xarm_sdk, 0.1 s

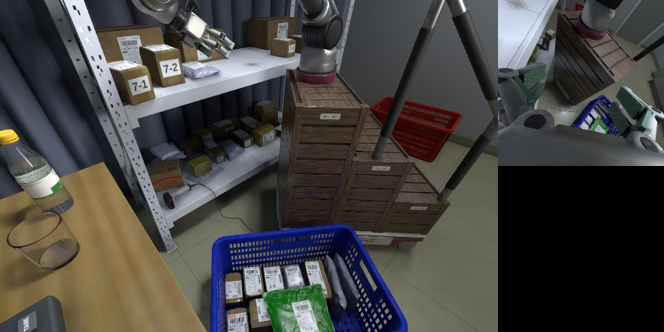R 641 201 1026, -64 -45 -63, -64 76 11, 112. Camera 491 1023 1179, 6 -79 -61, -100 -7 -1
arm.set_servo_cartesian([641.3, 200.7, 1025.8, 169.6, -50.5, -131.8])
arm.set_gripper_position(849)

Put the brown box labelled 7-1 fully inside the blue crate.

arm.set_servo_cartesian([657.1, 204.7, 1020.2, 173.5, -49.6, -125.8])
